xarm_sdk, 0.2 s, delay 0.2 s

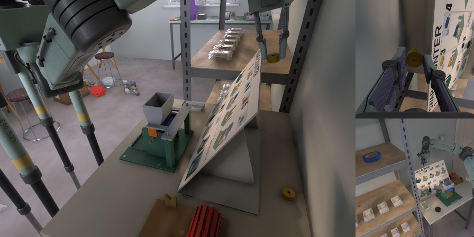R 796 125 300, 24 2 -97, -97 4 -24, 26. Base. Camera 753 -410 435, -30 78 -54, 94 33 -5
arm.set_servo_cartesian([795.9, 125.4, 300.5, -166.4, 1.4, -91.8])
arm.set_gripper_position(185)
base.move(0.0, 0.0, 0.0)

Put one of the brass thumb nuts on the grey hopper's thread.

arm.set_servo_cartesian([697.1, 127.4, 290.6, -167.2, 1.7, -94.1])
arm.set_gripper_position(131)
